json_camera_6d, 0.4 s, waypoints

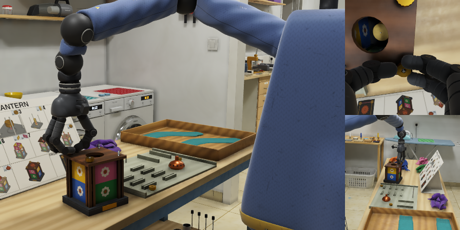R -295 109 1250, -2 98 20, -75 12 -66, 10, tips 0 -19 158, 15 8 157, -15 19 161. Camera 506, 2 -98 -19
{"arm": {"position": [-0.295, 0.109, 1.250], "rotation": [0.667, 0.160, -0.728, -0.745, 0.115, -0.657], "gripper": 0.010, "thumb": [0.000, -0.019, 0.158], "index": [0.015, 0.008, 0.157], "middle": [-0.015, 0.019, 0.161]}}

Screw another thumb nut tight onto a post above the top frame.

{"arm": {"position": [-0.296, 0.110, 1.251], "rotation": [0.666, 0.159, -0.729, -0.746, 0.114, -0.657], "gripper": 0.029, "thumb": [0.000, -0.026, 0.158], "index": [0.015, 0.029, 0.160], "middle": [-0.015, 0.025, 0.160]}}
